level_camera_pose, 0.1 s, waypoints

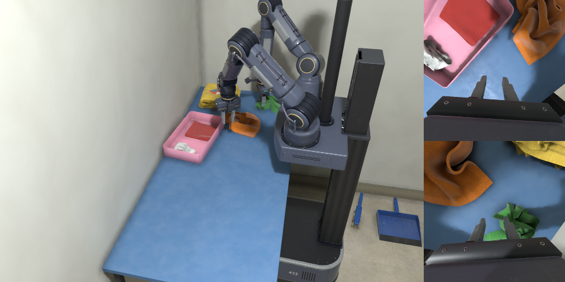R 246 1100 1801, 0 100 2, -14 -2 99, 39. L 46 1007 1495, 0 100 0, 95 0 32, 35. Base. Camera 1159, -2 60 80, 100 3 0
R561775700500600502486498599039 L511752624500600500595500532035 B500500500

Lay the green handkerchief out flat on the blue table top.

R562776700499600502485498599043 L512752624500600500595500531035
